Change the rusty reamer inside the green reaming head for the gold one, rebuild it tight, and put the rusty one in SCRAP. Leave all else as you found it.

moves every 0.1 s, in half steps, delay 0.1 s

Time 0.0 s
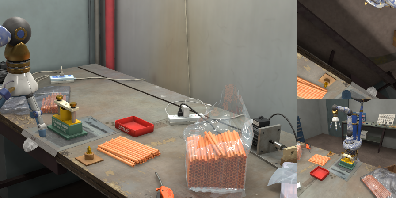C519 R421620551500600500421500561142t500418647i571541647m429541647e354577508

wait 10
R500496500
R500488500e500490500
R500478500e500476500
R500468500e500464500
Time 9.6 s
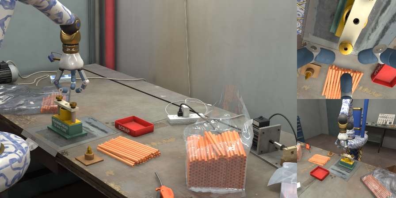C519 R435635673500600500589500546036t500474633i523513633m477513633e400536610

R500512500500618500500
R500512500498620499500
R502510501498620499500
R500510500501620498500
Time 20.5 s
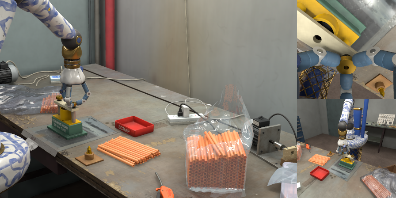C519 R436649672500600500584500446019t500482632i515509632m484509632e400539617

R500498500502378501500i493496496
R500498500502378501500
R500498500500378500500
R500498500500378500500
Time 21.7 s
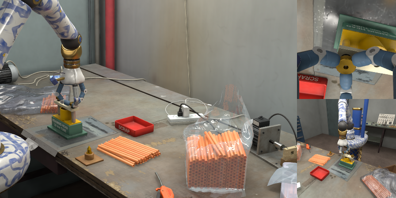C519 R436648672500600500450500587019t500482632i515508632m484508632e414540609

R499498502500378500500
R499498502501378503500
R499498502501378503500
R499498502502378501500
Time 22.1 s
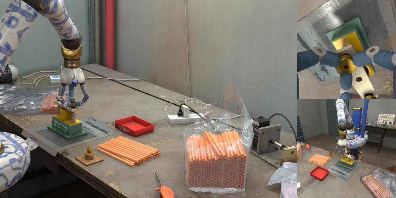C519 R436648672500600500401500517020t500482632i516508632m484509632e420542606

R499498502501378498500
R499498502500382500500
R499498502500404500500
R497498501502430501500
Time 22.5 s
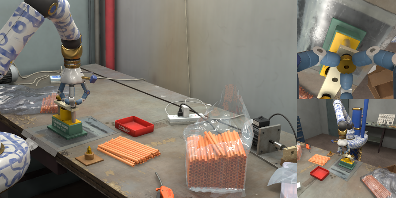C519 R436648672500600500423500437020t500482632i516508632m484509632e426545603

R497498501502462501500
hold
hold
Rt500503498i494497496m506497496
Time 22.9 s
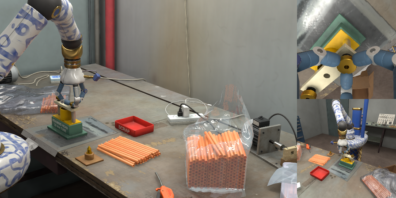C519 R436648672500600500440500420020t500482632i516508632m484509632e429547601

R497498501498508499500t500501499i498499499m502499499
R497498501498524499500t500499500i501500500m499500500
R497498501500544500500t500499500i501501500m499500500
R497498501500576500500t500498500i501501500m498501500
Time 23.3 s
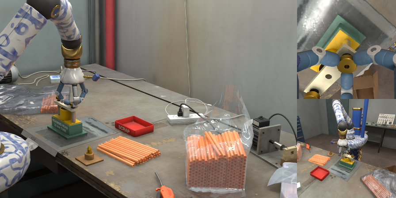C519 R436648672500600500432500427022t500481632i518508633m484510632e428546602

R497500501499602502500t500497500m498501500
R500500500497616501500t500497500i502502499m497502500
R501500498498618499500m498501500
R500500500498616499500
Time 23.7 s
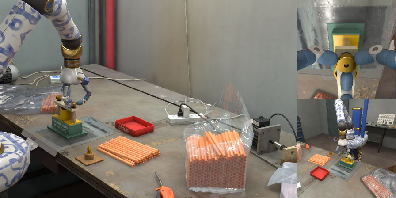C519 R436648672500600500400500492027t500478632i519510632m481511632e423544604

R500500500500616500500t500499500
R500500500500618500500m499500500
R500500500498618499500
R501498498498616499500
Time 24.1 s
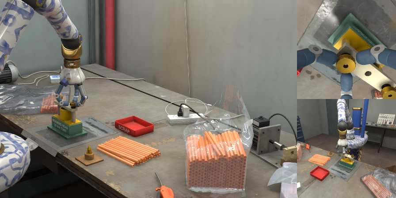C519 R436648672500600500428500570030t500477632i520511632m480511632e417541607

R501500498498616499500
R500500500500616500500
R500500500500616500500
R500498500500618500500
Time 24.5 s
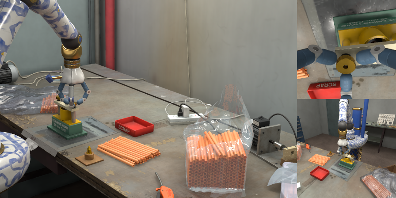C519 R436648672500600500504500600030t500477632i520511632m480511632e411540610

R500498500498618499500
R500500500498616499500
R500500500500616500500e485498509
R501500498501616498500
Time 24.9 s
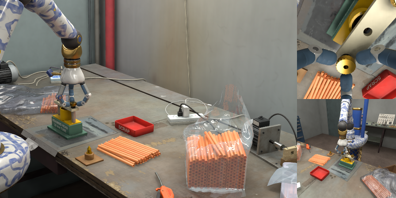C519 R436648672500600500578500562030t500477632i520511632m480511632e406539613

R501500498498618499500
R500500500498618499500
R500500500500616500500
R500498500501616498500
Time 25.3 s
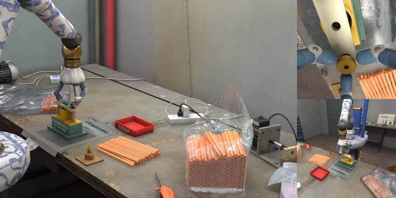C519 R436648672500600500598500482030t500477632i520511632m480511632e403539615

R500498500501616498500
R500500500498618499500
R501500498498618499500
R500500500501616498500
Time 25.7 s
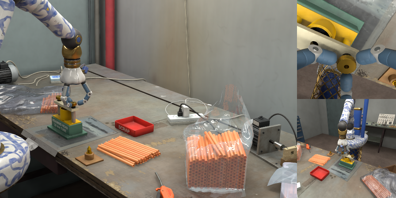C519 R436648672499600500551500414030t500477632i520511632m480511632e398539618

R500500500501612498500
R500500500500594500500
R500500500500568500500
R500498500500536500500
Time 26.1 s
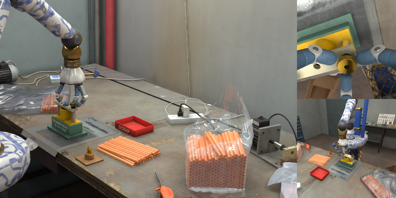C519 R436648672500600500480500402030t500477632i520511632m480511632e393540621

hold
hold
hold
Rt500505500i496498500m504498500
R501500498500496500500
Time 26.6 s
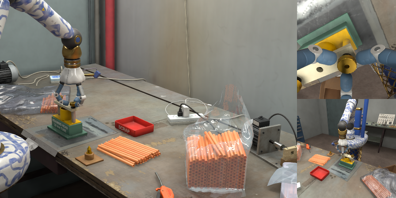C519 R436648672500600500471500404030t500477632i520511632m480511632e392540621

R501500498500488500500m504498500
R500500500500476500500t500503500i496498500m500501500
R500500500500454500500t500498500i496498500m500501500
R500500500500430500500t500500499i497499498m504498498
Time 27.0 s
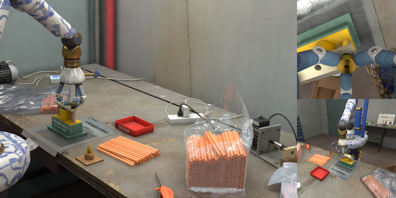C519 R436648672500600500483500401022t500482633i516510633m482510633e393540621

R500500500500404500500t500503498i496497497m507495496
R499500502500386500500t500506496i493495494m509494494
R499500502500380500500t500506497i493494495
R499498502499378502500m508496495
